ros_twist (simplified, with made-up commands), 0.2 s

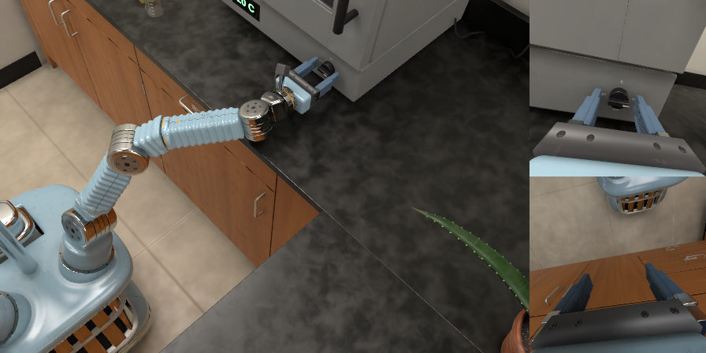R 424 -202 839, 0 0 -100, 0 100 0, 94. L 339 805 971, -1 100 0, 100 1 0, 58. Camera 871 71 1915, -37 38 -85, 68 73 3

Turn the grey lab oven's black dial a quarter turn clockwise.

right_twist: {linear: {x: 0.000, y: 0.000, z: 0.000}, angular: {x: 0.00, y: 0.00, z: 0.00}}
right_gripper: {position: 0.094}
left_twist: {linear: {x: 0.001, y: -0.087, z: 0.007}, angular: {x: 0.00, y: 0.00, z: 0.00}}
left_gripper: {position: 0.058}
